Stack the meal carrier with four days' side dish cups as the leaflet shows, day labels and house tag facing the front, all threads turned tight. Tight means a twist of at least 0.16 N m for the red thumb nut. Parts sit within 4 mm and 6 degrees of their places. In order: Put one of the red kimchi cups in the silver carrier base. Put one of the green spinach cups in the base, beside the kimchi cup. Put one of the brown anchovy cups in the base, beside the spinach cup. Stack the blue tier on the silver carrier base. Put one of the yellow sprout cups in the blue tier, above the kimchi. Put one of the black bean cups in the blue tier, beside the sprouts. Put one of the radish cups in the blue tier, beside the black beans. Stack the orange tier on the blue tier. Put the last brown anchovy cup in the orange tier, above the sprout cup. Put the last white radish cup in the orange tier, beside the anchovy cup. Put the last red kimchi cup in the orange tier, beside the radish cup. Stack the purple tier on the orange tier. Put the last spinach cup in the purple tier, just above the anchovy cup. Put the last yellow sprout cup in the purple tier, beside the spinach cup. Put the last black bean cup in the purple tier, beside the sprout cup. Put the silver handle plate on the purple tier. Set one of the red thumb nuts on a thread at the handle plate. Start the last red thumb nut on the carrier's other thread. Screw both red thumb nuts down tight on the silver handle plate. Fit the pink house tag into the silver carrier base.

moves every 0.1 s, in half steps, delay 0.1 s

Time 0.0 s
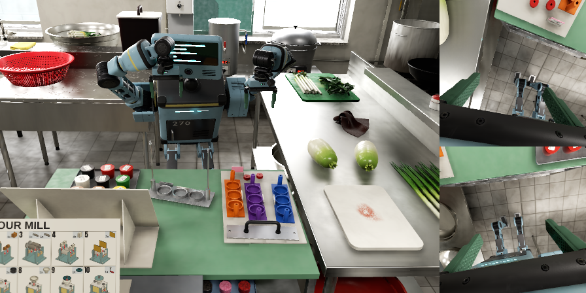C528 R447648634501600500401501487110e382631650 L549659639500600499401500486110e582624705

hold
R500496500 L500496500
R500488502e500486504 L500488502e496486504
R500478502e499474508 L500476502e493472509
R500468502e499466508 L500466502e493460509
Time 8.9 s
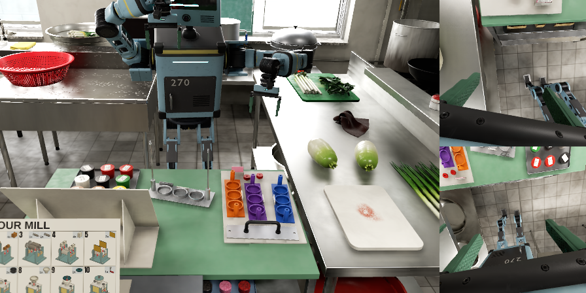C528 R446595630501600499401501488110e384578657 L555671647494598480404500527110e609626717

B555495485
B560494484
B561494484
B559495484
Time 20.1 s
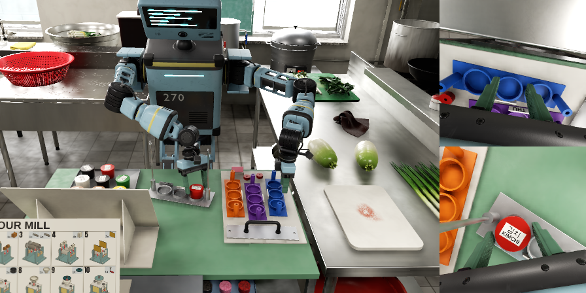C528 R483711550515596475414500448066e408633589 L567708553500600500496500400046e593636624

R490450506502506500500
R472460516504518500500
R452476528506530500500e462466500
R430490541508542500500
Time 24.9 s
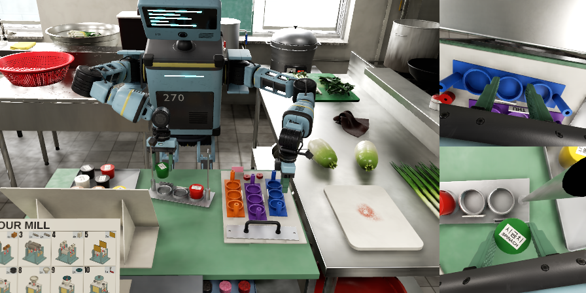C528 R450702572501598481400501500055e378619593 L567708553500600500496500400046e593636624

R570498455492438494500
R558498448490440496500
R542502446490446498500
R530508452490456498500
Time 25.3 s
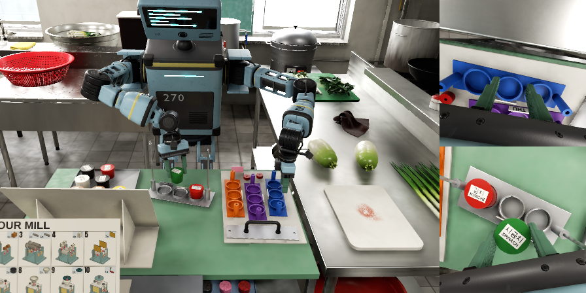C528 R465702562514597479410503456055e387622591 L567708553500600500496500400046e593636624

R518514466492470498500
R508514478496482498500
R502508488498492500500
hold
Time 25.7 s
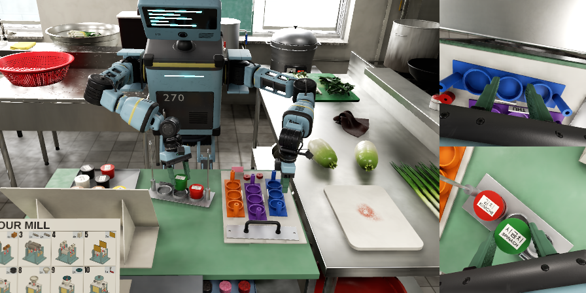C528 R468705555519596478421501438055e389626590 L567708553500600500496500400046e593636624

R500500500
hold
R500502500
R498506498
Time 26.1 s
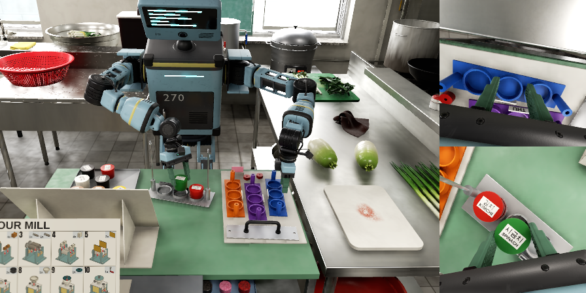C528 R468705555519596478421501438055e389626590 L567708553500600500496500400046e593636624

R496508496
R498510496
R498512496
R500508498
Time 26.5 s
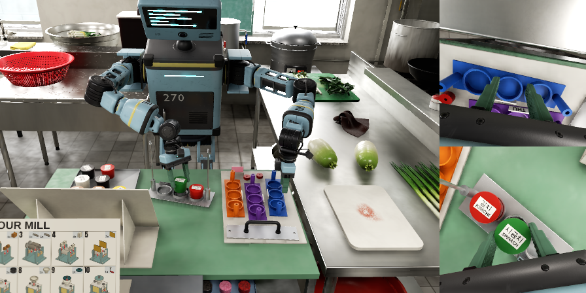C528 R468707554519596478421501438055e389628590 L567708553500600500496500400046e593636624

R500502500
hold
hold
R500500500
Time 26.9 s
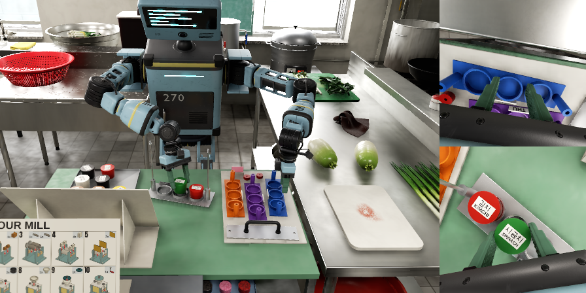C528 R468708554519596478421501438055e390628590 L567708553500600500496500400046e593636624

R500504500
R500508500
R500510500e504500500
R500510500e504500500
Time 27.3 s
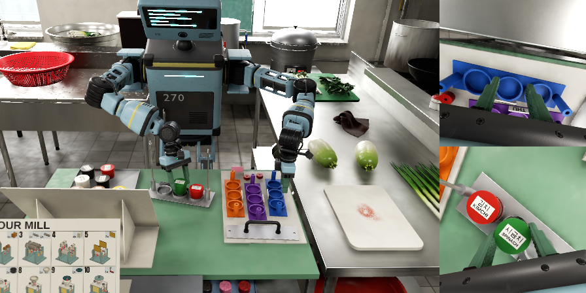C528 R467709554519596478421501438055e390629589 L567708553500600500496500400046e593636624

R500510500e502504500
R500512500e502506500
R500510502
hold
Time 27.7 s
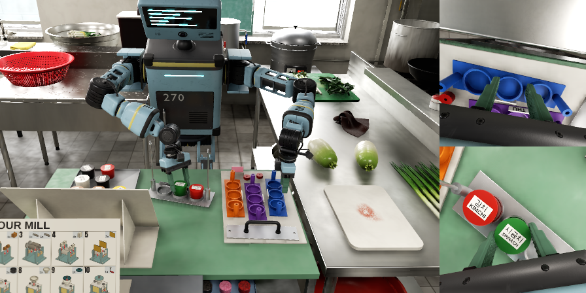C528 R467711553519596477421501438055e391629589 L567708553500600500496500400046e593636624

hold
hold
R500500502502500500511
hold
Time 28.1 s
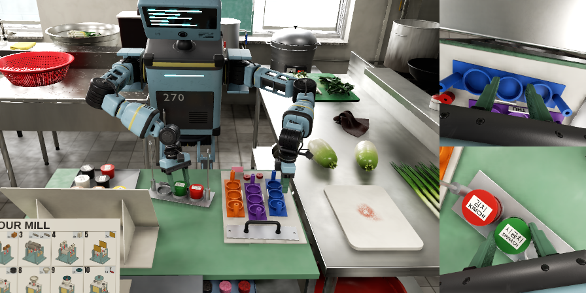C528 R467712553519596477421501438055e391630589 L567708553500600500496500400046e593636624

hold
R500500502500500500500
hold
hold
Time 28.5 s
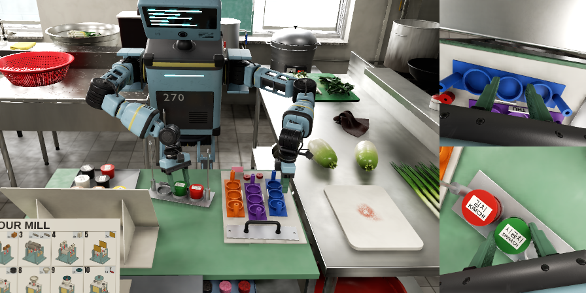C528 R467712554519596478421501438061e391630589 L567708553500600500496500400046e593636624

hold
hold
R500498500
R500486500
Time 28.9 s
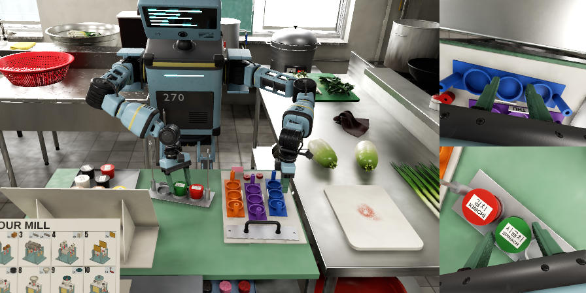C528 R467712554519596478421501438066e391630589 L567708553500600500496500400046e593636624

R500472500
R496452496500504500500
R492438490502508500500
R480438478508522498500
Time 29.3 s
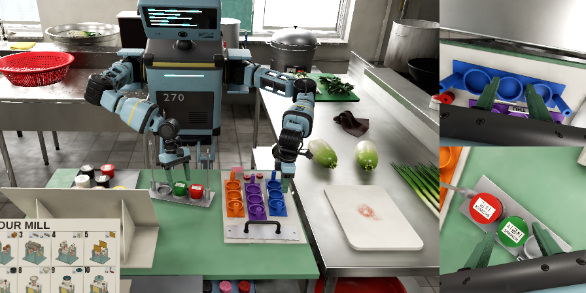C528 R467704553518596477420501440066e389626590 L567708553500600500496500400046e593636624

R464450468512538498500
R446456464514550500500
R430458465516558500500
R414464477514562502500e462474512
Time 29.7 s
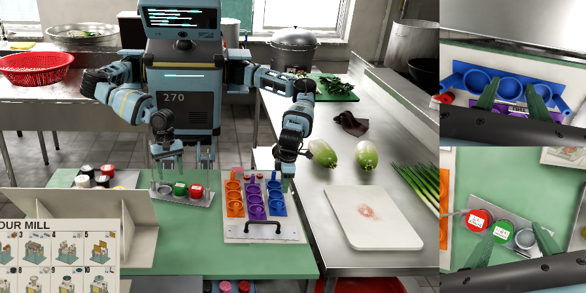C528 R458693547513597481406506467066e386621591 L567708553500600500496500400046e593636624

R402472491514564502503e448472518
R394478505512562502500
R390486511510562504500
R392492515510562506500
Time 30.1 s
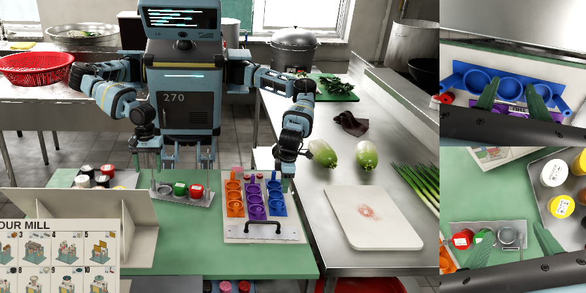C528 R436687546505599487401507514069e374616595 L567708553500600500496500400046e593636624

R396500515510562506500
R400504511508564506500e452490526
R406510507506564508500
R414514503504564510500
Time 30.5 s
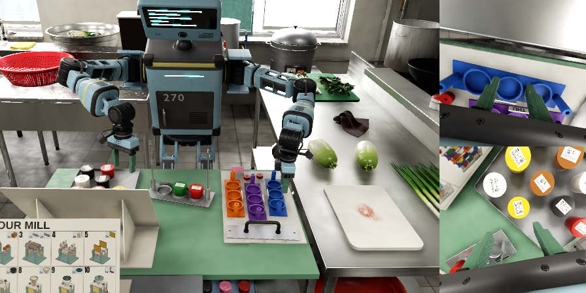C528 R414687548496600494419501559069e362614601 L567708553500600500496500400046e593636624

R420518497502564510500
R422522495500564510500
R426524493500562512500
R426522491498562514500e496504502
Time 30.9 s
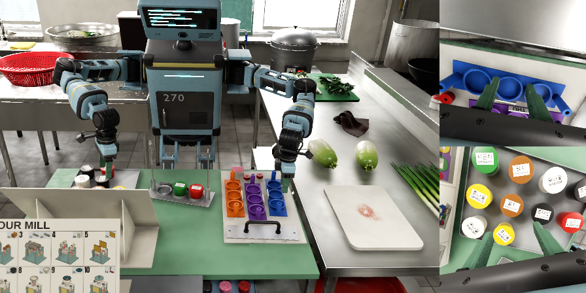C528 R396691548487599499456495590069e356615604 L567708553500600500496500400046e593636625

R426520489496564514500e498504500
R426518489494564514500e496506502
R426522493494560514500e492520500
R432520492494554514500e488526504
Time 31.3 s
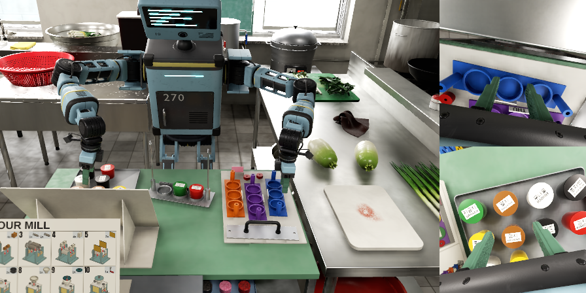C528 R380696546478597506503495600069e355617604 L567708553500600500496500400046e593636624

R442524496494544512500e490530500
R462520496494530510500e498516498
R480518498496516506500
R492512500
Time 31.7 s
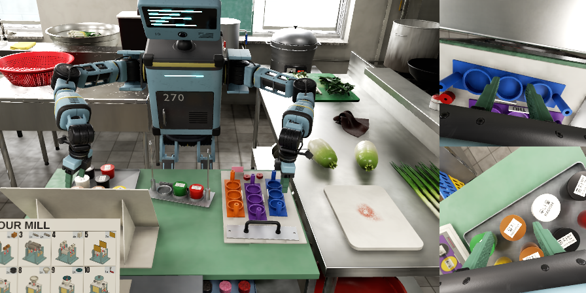C528 R370701545473596509532500595069e353621605 L567708553500600500496500400046e593636624

hold
R500500500500500500500
hold
R500502500
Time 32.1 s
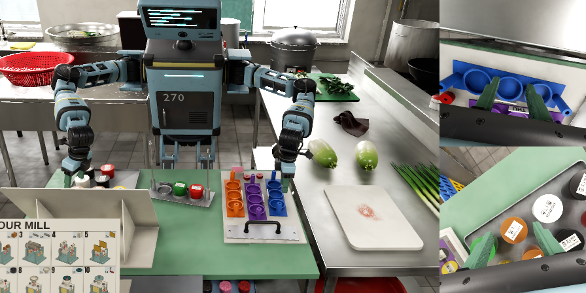C528 R369702545473596509533500594069e354622604 L567708553500600500496500400046e593636624

R500508500
R500516500
R500528500500502500500
R498538500500504500500
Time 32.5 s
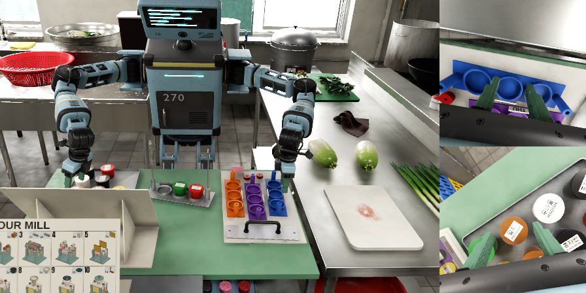C528 R369704545473596509533500594069e354623604 L567708553500600500496500400046e593636624

R498540500
R500536500
R502528502
R500520502
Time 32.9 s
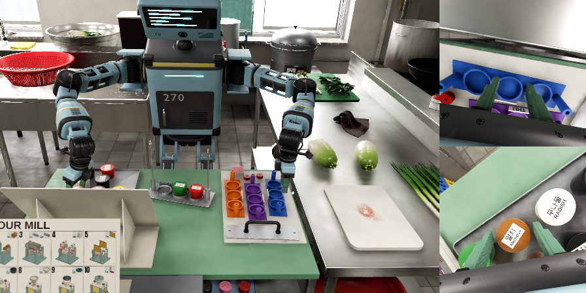C528 R369712545473596510535500594069e355627603 L567708553500600500496500400046e593636624

R500510500
hold
hold
R500500500500500500479
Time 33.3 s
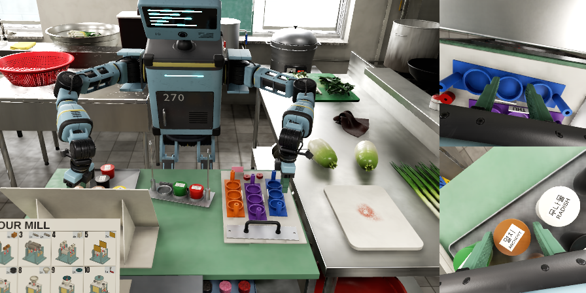C528 R369714545473596510535500594069e355629603 L567708553500600500496500400046e593636624

hold
hold
hold
R500498500
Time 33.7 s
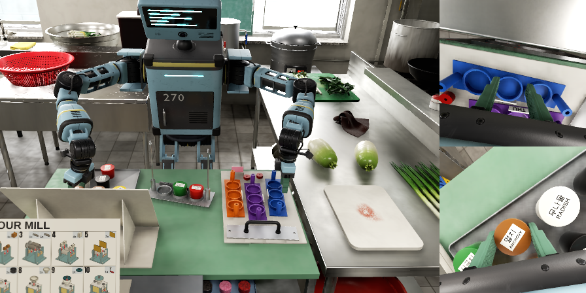C528 R369714545473596510535500594055e355629603 L567708553500600500496500400046e593636624

R500488500
R502472502500498500500
R512448510500496500500
R524432520500492498500
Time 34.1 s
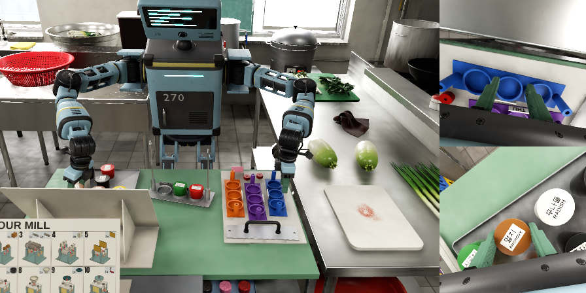C528 R369710545473596510534500594055e355627603 L567708553500600500496500400046e593636624

R542434536500484498500
R560450552502476498500e486458518
R570466563502472498500
R577478569502470496500
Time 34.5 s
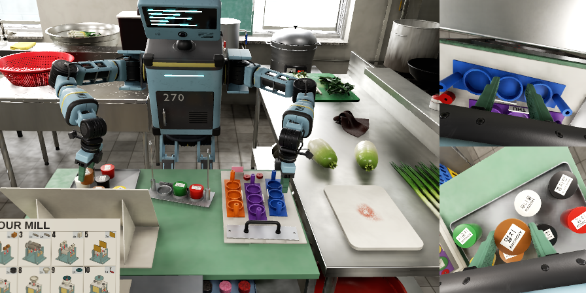C528 R380697554473596505520500598055e351619607 L567708553500600500496500400046e593636624

R579488573502470496500
R581492571500472498500
R584494567500472498500
R590496559502474498500e538484476
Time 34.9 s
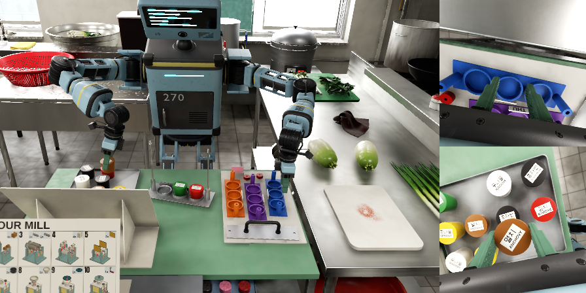C528 R397695569474596499498500600055e350615608 L567708553500600500496500400046e593636624

R598496547502476500500e560482464
R602496537500476500500e570488459
R604496525500478500500e578494459
R606500513500480500500e588498459
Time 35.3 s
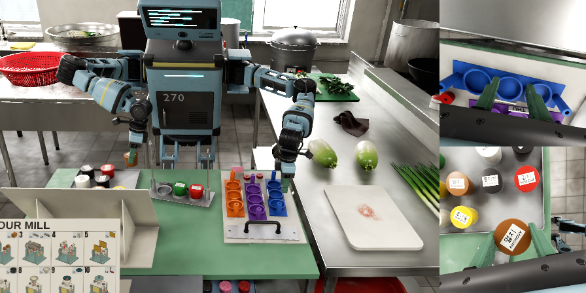C528 R418694579474596494479500598055e362612602 L567708553500600500496500400046e593636624

R608498497500482500500e596500463
R608500487500482500500e598508467
R600498473498482500500e588506477
R588502461498482500500e580510483
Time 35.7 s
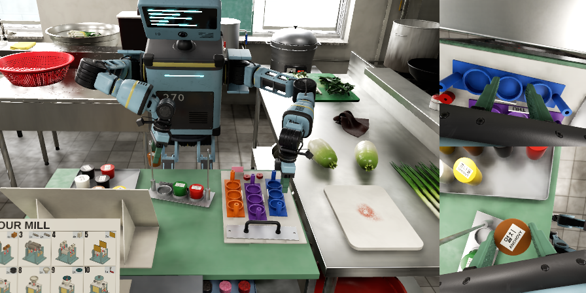C528 R441694578474596491466500594055e382612593 L567708553500600500496500400046e593636624

R562504442498480500500
R531518430500480500500
R504534434500482500500
R490548446498486502500
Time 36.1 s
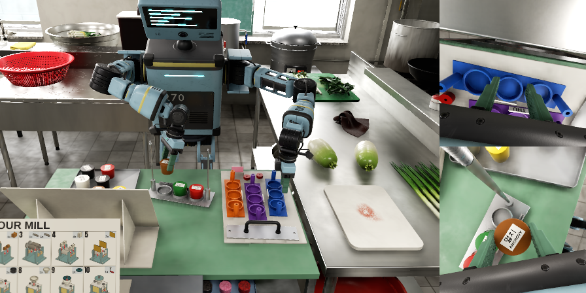C528 R452695567475596488455500589055e396616590 L567708553500600500496500400046e593636624

R486546466498492502500
R492532482498496500500
R494516494
R498506500
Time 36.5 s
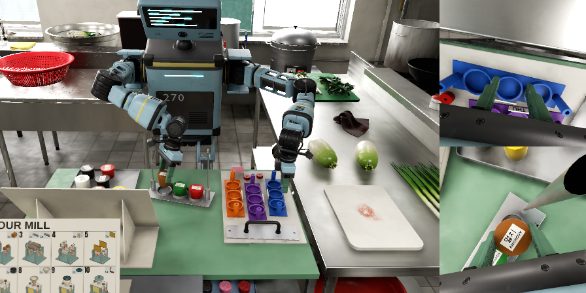C528 R451705559476596485448500586055e397622589 L567708553500600500496500400046e593636624

hold
R500500500
L498500502
L494500508
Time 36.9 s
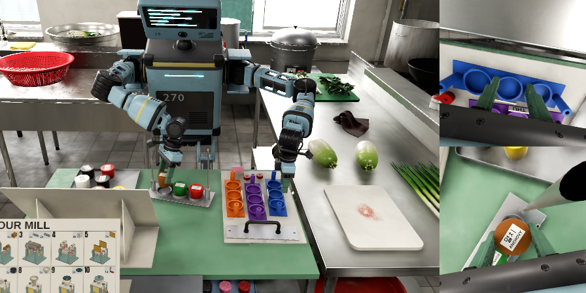C528 R450705559476596485448500586055e397622589 L567708553500600500496500400046e593636624

R500500500 L488502518
R500504498 L478502532
R500510496 L470504542
R500516494 L476510536
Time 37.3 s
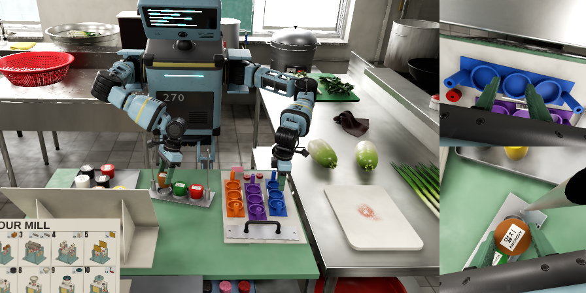C528 R450706559476596485448500586055e397623589 L563708558500600500496500400046e594636627

R498520494 L486518522
R498522496 L494528510
R500522498 L498536504500502500500
R500518500 L500534502
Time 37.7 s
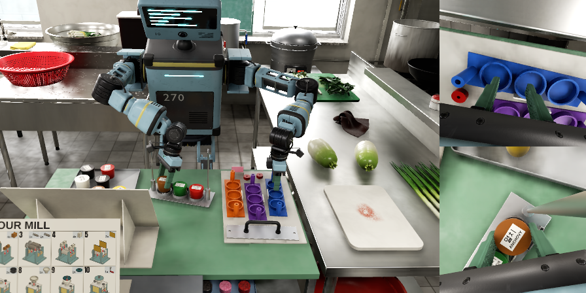C528 R450710558476596485448500586055e398625589 L561713563500600500496500400046e596637629

R500514500500500500511 L500526500500500500460
L500514500500500500460
L500504500500500500460
L500500500500500500468
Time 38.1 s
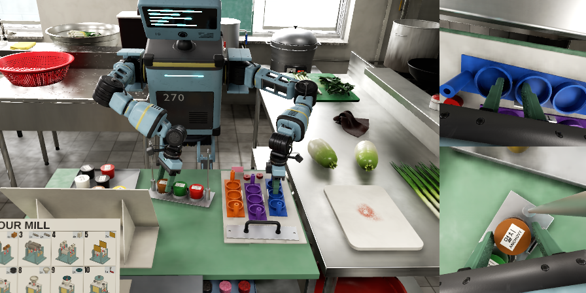C528 R450713558476596485448500586066e398627589 L561718563500600500496500400031e595639628

hold
hold
R500498500 L500498500
R500488500 L500488500
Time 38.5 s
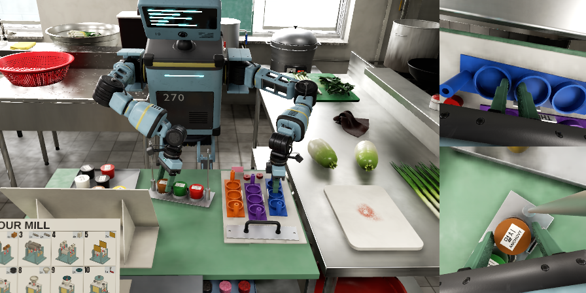C528 R450712558476596485448500586066e398627589 L561718563500600500496500400017e595640628

R500472500 L496472498500502500500
R500446504 L484450492498508500500e500476496
R498422510e488448506 L470430488498514500500e494468488
R494406514e480436512 L454420482500522500500
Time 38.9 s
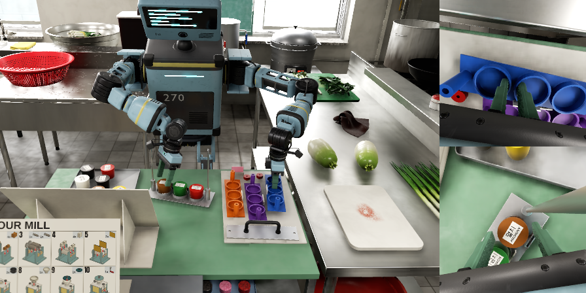C528 R450704558476596485448500586066e397624589 L559710562500600499492499400017e595637628

R482402514500500500503 L442420476502530500500
R462410502 L436422472502534500500
R440422486502498500500 L436420470500534502500
R424442467502496500500 L440416470500534502500
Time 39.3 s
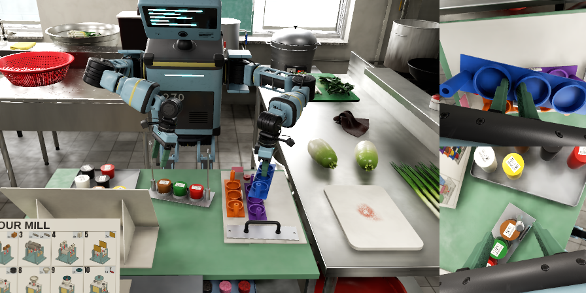C528 R446686560476596484448501585069e390611592 L548695558501600500472500404017e590630622

R414464453500496502500 L444414472500534500500
R412488443500496502500 L444416472500534500500e458460464
R416504437 L444416470498534500500
R420522437500496500500 L440418470500536500500
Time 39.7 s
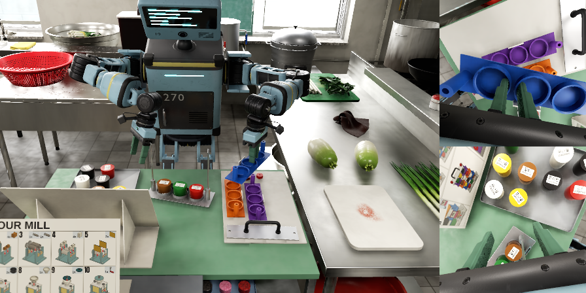C528 R426677549476596484445500584069e376608596 L534674551500600500446500416017e582623614

R422532437e474520504 L436422470500538500500
R422544441500496502500 L428430473500542500500
R424550447 L422436475498546500500
R424560453498496500500 L414446479500548500500
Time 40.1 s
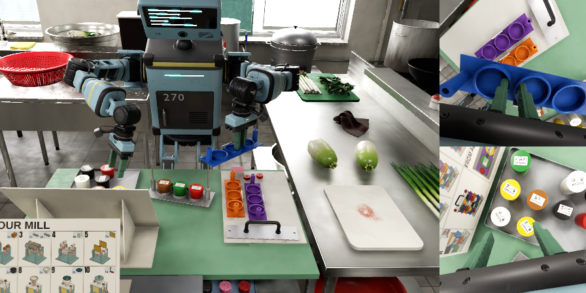C528 R409685536476596484443499582069e370613597 L519658546500600500423500436017e569616606

R428562457498496500500 L408454483500550500500e418474471
R434564462 L402468487498552500500e418478475
R446562470500498500500 L398482489498552502500e416488477
R464548480 L398498493500556502500e414500479
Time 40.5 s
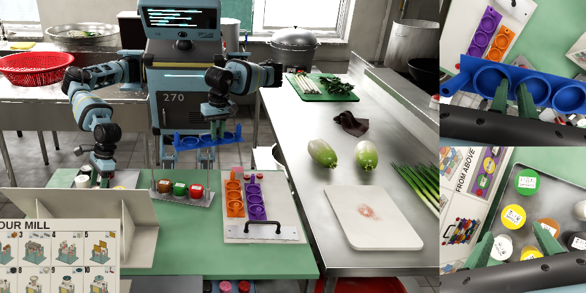C528 R394699527477596483441500581069e366622597 L499650542501600500405501470017e552610599

R480528486498498500500 L402510495500558500500e416506485
R492512494 L416522499498554500500e432512488
L432530500500546500500e444516492
L454524500500534502500
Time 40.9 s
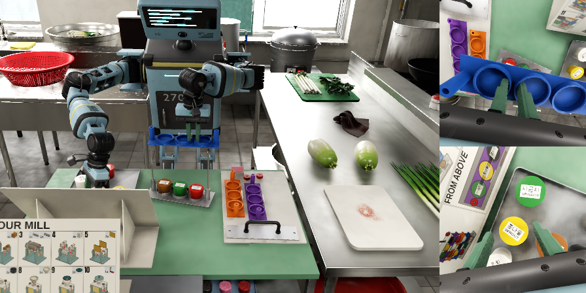C528 R390705525477596483440500580069e366627597 L479653542501600500401501511017e534612596

L472516500500520502500
L490508500500508500500
hold
R500500500
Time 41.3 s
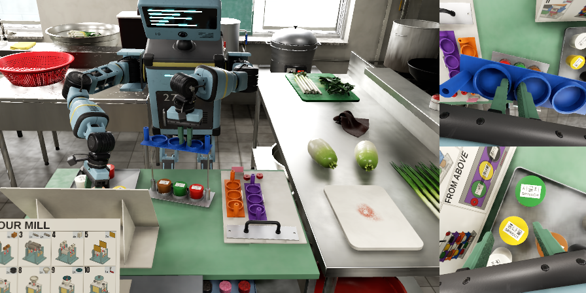C528 R390705525477596483440500580069e366627597 L473656542501600501403500524017e528614595

hold
hold
L500500508
L500502518
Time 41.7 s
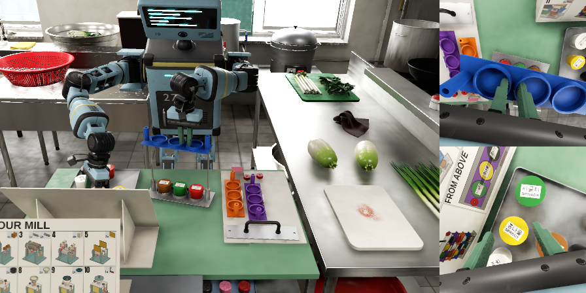C528 R390705525477596483440500580069e366627597 L473656542501600501403501524017e528614595

L502506530
L504508540
L502508542
L502510536498500502500
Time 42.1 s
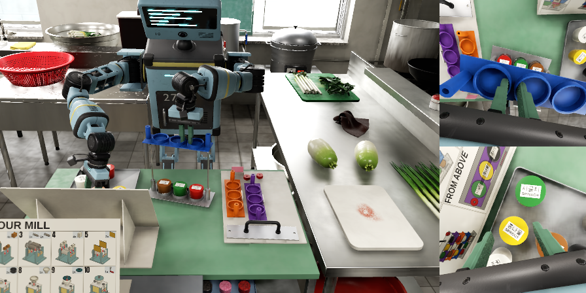C528 R390705525477596483440500580069e366627597 L474657549501600500403501524017e534614595

L500512522
L500514510
L500510504
hold
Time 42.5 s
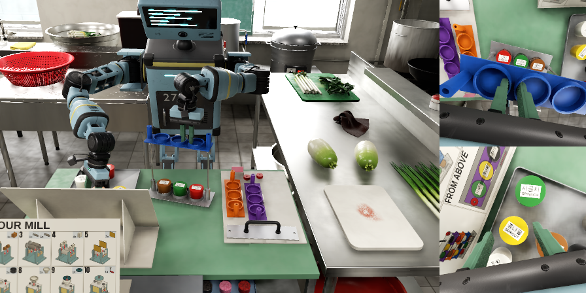C528 R390705525477596483440500580069e366627597 L474660553500600499403500524017e539615595

hold
hold
L500504500502502498500
L500508500
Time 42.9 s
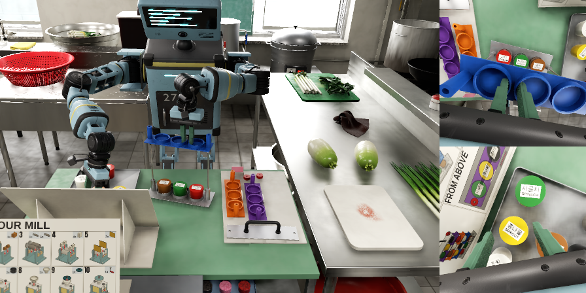C528 R390704525477596483440500580069e366627597 L474660553500600499403500524017e539616595

L498510500
L500510500
L500512500
L500512500
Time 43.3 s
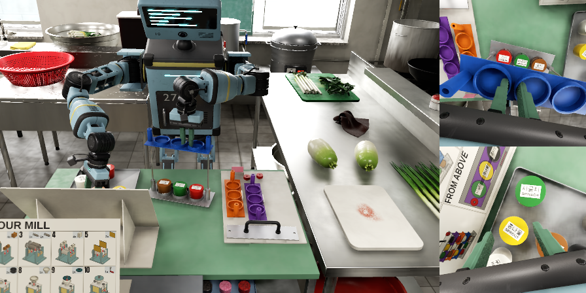C528 R390705525477596483440500580069e366627597 L474663553501600500403501525017e538617595

L500510500
L500510500e502498500
L500510500
L500510502
